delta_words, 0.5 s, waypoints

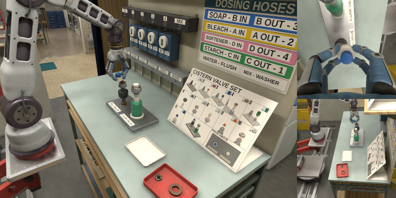R -160 418 989, 0 100 -1, -88 -1 -47, 28, tips 19 -22 146, 18 22 146, -18 23 146, -18 -22 146. Camera 621, 0 49 87, 100 0 0

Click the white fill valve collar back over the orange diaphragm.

R right 18 down 10 away 19 ccw 1 close 14t499517494i500477492m500475491r500522492
